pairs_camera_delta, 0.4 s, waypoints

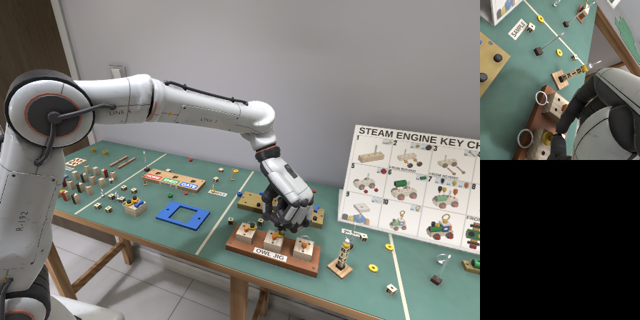R 107 184 667, -22 94 26, 86 32 -40, 0, tips 25 51 155, 26 78 157, 9 64 89, -15 61 80, -31 59 72. Camera 530, 2 -89 -45

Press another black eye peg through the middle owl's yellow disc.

position x=+1 y=+2 z=+0 thumb thumb_x=+2 thumb_y=+19 thumb_z=-10 index index_x=+4 index_y=-17 index_z=-10 middle middle_x=+0 middle_y=+0 middle_z=+1 ring ring_x=+0 ring_y=+1 ring_z=+0 little little_x=+1 little_y=+0 little_z=+0
